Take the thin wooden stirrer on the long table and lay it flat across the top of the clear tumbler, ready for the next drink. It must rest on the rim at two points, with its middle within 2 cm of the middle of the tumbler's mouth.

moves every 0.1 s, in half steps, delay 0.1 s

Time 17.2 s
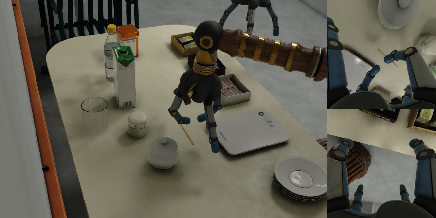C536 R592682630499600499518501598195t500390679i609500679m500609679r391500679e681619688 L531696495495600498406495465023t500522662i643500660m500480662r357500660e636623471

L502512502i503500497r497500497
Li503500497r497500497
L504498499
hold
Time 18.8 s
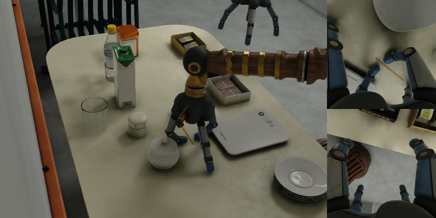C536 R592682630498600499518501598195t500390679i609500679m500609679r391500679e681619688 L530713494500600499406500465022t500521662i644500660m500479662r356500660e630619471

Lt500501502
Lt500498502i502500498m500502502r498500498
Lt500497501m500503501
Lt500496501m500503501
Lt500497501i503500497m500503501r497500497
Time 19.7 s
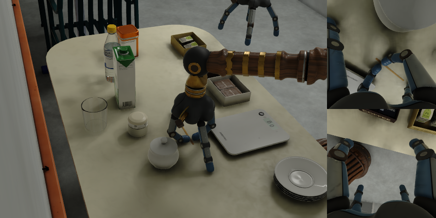C536 R592682630499600499518501598195t500390679i609500679m500609679r391500679e680619688 L530713494500600500406500465006t500512661i642500661m500487661r358500661e630619471

Lt500497501m500503501
Lt500497502m500503502
Lt500502501m500499501
Lt500500499i502500498m500502498r498500498
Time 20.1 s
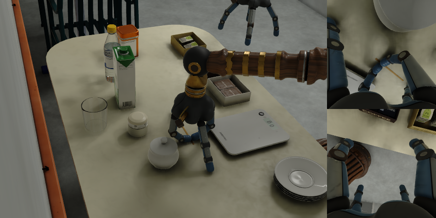C536 R592682630499600499518501598195t500390679i609500679m500609679r391500679e680619688 L530713494500600500406500465000t500509662i642500661m500490662r358500661e630619471

L504504501t500499498i498500502m500503497r502500502
L502494502i495500504r505500504
L502486502i494500505r507500505
L504476501i494500505r507500505
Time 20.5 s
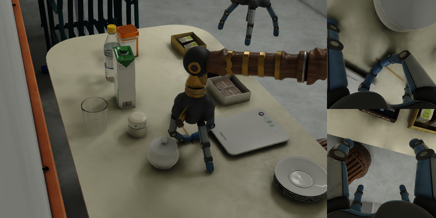C536 R592682630499600499518501598195t500390679i609500679m500609679r391500679e680619688 L530713495500600500406500465000t500509661i639500664m500490661r361500663e630619471

L504468499i495500504r508500505
L502462500r508500505
L502462502r508500505
L502464502r508500505
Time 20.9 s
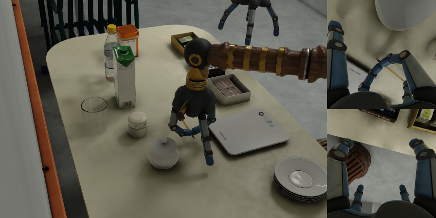C536 R592682630499600499518501598195t500390679i609500679m500609679r391500679e681619688 L530706494500600499406500465000t500509661i633500668m500490661r371500670e631618469

L502472502
L502484502r504500502
Li499500501
Lr502500501
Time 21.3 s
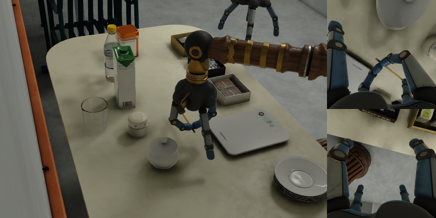C536 R592682630499600499518501598195t500390679i609500679m500609679r391500679e681619688 L530702495500600500406500465000t500509661i633500668m500490661r377500674e631617467

Lt500499500m500501500r501500500
Li503500498r498500499
Li504500497r496500498
L504496501i505500496r495500497
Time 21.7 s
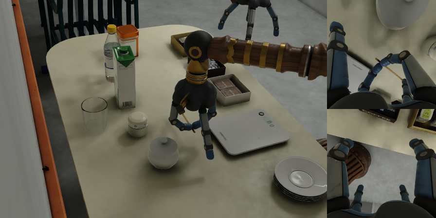C536 R592682630499600499518501598195t500390679i609500679m500609679r391500679e681619688 L530702495500600500406500465000t500509662i632500669m500490662r376500673e630617467

Li504500497r495500497
L504496501e499504508
Li505500496r497500498
hold
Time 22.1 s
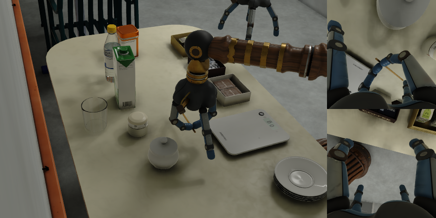C536 R592682630499600499518501598195t500390679i609500679m500609679r391500679e681619688 L531701495500600500406500465000t500509662i634500667m500490662r371500670e631617467

Lr498500499
L519492503499496506500
L540486508498494514500
L554482512497492519500t500499499m500502499e588550509
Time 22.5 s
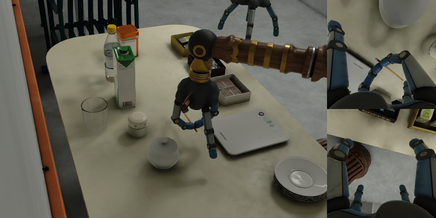C536 R592682630499600499518501598195t500390679i609500679m500609679r391500679e681619688 L533701495497600499407497464000t500509662i634500668m500490662r368500669e634619467

L555482514495492523500t500498499i503500498r502500501e599556524
L548484513496490525500i502500498m500503498r503500502e598554532
L540486510497490523500i500500499r505500503e589550543
L534488509497492521500t500497498i499500501m500504497r505500503e577542545
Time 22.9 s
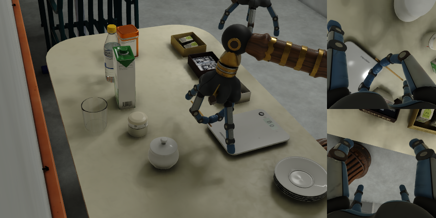C536 R592682630499600499518501598195t500390679i609500679m500609679r391500679e681619688 L543697497479598496412479458000t500509662i633500668m500490662r371500670e656631470

L530488510497492521500i501500499r505500503
L527486508497490523500i502500498r504500502
L527486508499490522500r504500502
L526486508499490522500
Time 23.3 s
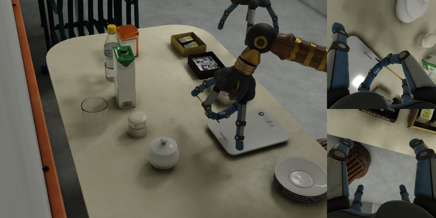C536 R592682630499600499518501598195t500390679i609500679m500609679r391500679e680619688 L548694499463593493420464452000t500509662i628500672m500490662r377500673e674638479

L526484508500488524500i505500497r502500501
L526484508500488528500
L524482511504486530500
L522478513508484529500
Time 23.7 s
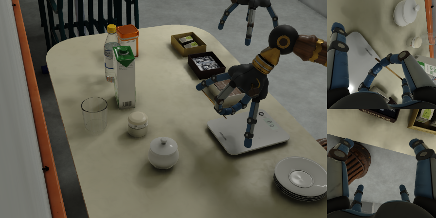C536 R592682630499600499518501598195t500390679i609500679m500609679r391500679e680619688 L553690501446583489433449445000t500509662i630500671m500490662r378500674e689638478

R502498502 L514474514512480525500
L504470512516476516500
L486468512520474509500
L469466511521472505500
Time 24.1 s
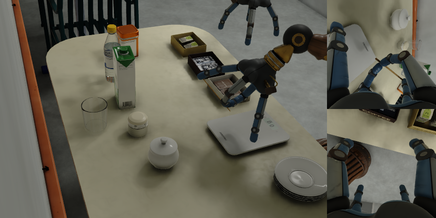C536 R592682630499600499518501598195t500390679i609500679m500609679r391500679e680619688 L554684503435575487452447430000t500509662i631500670m500490662r378500674e699637479

L451466507520474501500
L436468503518476499500
L434474502512480500500
L441482501506486499500
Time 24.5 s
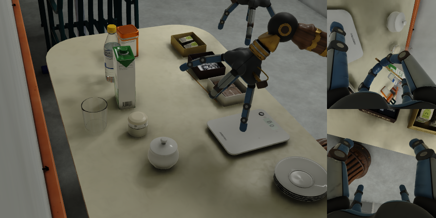C536 R592682630499600499518501598195t500390679i609500679m500609679r391500679e680619688 L542678504437576486468458415000t500509662i631500670m500490662r378500674e690644496

L447486500504488497500
L449486499502490498500
L449488499502494498500
L445490498500496498500e421486607
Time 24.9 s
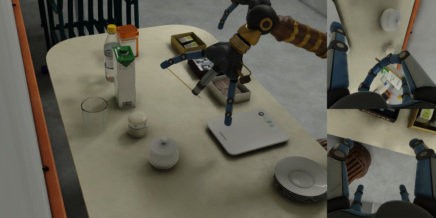C536 R592682630499600499518501598195t500390679i609500679m500609679r391500679e680619688 L530675504440578485474462411000t500509662i631500670m500490662r378500674e674648520

L443490496495496497500e417480581
L438488493495496497500e413474566
L426490493493500495500e402466563
L416490492491504493500e391454559
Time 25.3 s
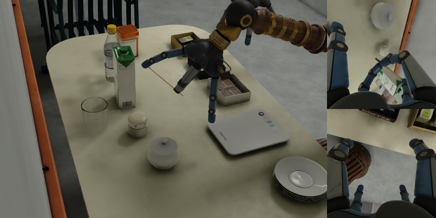C536 R592682630499600499518501598195t500390679i609500679m500609679r391500679e681619688 L516674503443580483474463411000t500509662i631500670m500490662r378500674e657644540

L408492491487508492500e385446545
L402494490484512490500e383440529
L403496488482516488500e387436513
L407498487480522487500e396436497
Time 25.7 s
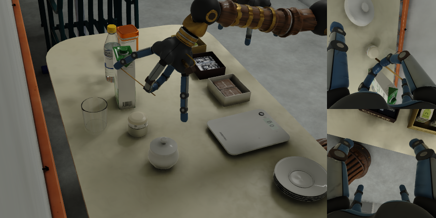C536 R592682630498600499518501598195t500390679i609500679m500609679r391500679e681619688 L494673501448583480465457417000t500509662i631500670m500490662r378500674e632632550

L415500488478524487500e409438483
L424504489478526487500e418442476
L431506488478528489500e427444468
L440510489480528489500e434446463
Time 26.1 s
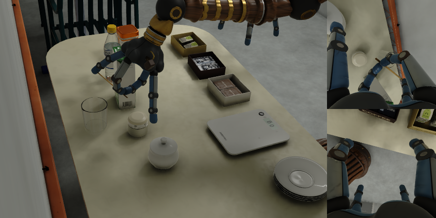C536 R592682630498600499518501598195t500390679i609500679m500609679r391500679e681619688 L475674499453585476445451432000t500509662i631500670m500490662r378500674e611619547

L450512489482528488500
L460514488484526490500m499504498
L472514490487520494500
L483514492491516495500
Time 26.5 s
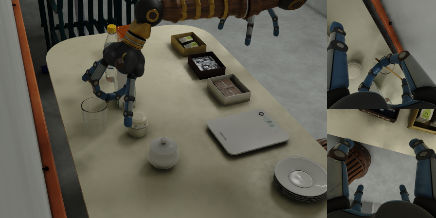C536 R592682630499600499518501598195t500390679i609500679m500609679r391500679e681619688 L464678496456586474430449451000t500509662i631500670m500490662r378500674e598608539

L493508497
L502500500
hold
L504498501
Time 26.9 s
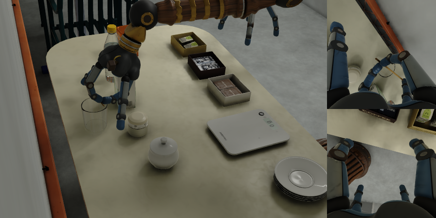C536 R592682630499600499518501598195t500390679i609500679m500609679r391500679e681619688 L462679495456586474426449456000t500509662i631500670m500490662r378500674e595604536

hold
L504498499
L504514499498502500500
L504534499
L504540499
